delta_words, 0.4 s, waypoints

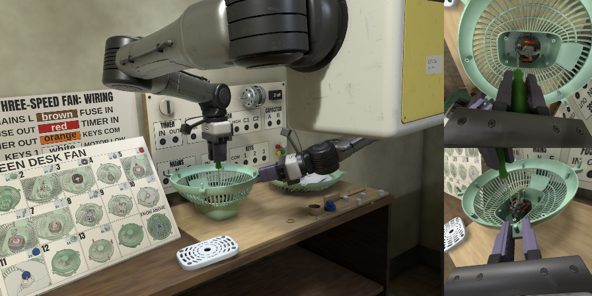R 105 298 1040, -95 26 19, 20 0 98, 16. L -27 240 1048, 0 100 0, -43 0 90, 19. Base. Camera 431, -1 20 98, 100 6 0

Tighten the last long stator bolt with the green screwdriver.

R right 0 tipaway 0 close 7 L down 4 away 1 cw 28 close 8 B500500500
